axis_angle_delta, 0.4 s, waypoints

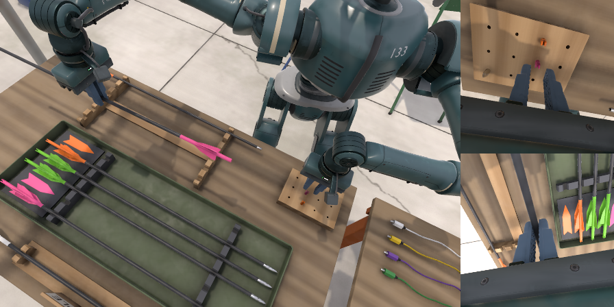R 292 -605 1017, 0 1 -100, 96 -30 0, 7. L 350 -24 877, 1 0 -100, -30 -95 0, 20. Base. Camera 664 -260 1517, -50 -1 -87, -17 98 9

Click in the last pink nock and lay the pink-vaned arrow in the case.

right position: 0.0 0.0 0.0; gripper: 0.0
left position: 0.0 -0.1 -0.6
base: 0.0 0.0 0.0
